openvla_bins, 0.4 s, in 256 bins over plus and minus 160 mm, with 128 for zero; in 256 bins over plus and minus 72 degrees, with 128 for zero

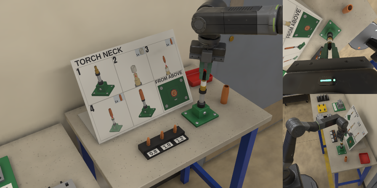R 217 -63 1030, 2 80 60, 97 13 -21, 10. Camera 1574, -3 -80 -60

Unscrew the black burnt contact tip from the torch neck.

128 128 128 125 65 81 1
